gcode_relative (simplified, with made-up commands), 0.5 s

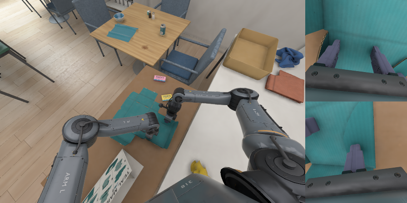R 342 -206 21, -16 22 -96, 59 -76 -27, 0. L 315 -65 15, 0 0 -100, 61 -79 0, 70. Base. Camera 215 -25 810, 38 -18 -91, -42 -91 0

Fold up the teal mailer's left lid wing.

T1 G91 G1 X-0.5 Y0.0 Z52.6
T2 G91 G1 X0.0 Y0.0 Z0.0 A0.0 B0.0 C0.0 S70.0
